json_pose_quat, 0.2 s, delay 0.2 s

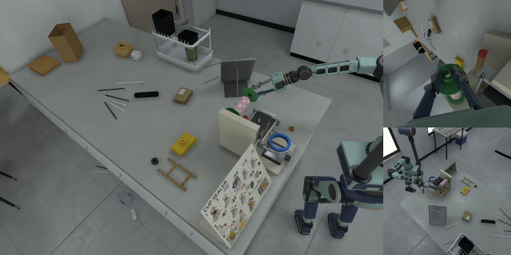R 393 579 272, -10 90 -42, -26 -43 -87, 34. Base. Camera -626 700 1243, 60 17 -78, 12 -99 -11
{"arm": {"position": [0.393, 0.579, 0.272], "rotation": [0.528, -0.838, 0.084, 0.112], "gripper": 0.034}, "base": [0.000, 0.000, 0.000]}

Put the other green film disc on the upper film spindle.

{"arm": {"position": [0.390, 0.581, 0.273], "rotation": [0.527, -0.838, 0.084, 0.112], "gripper": 0.020}}
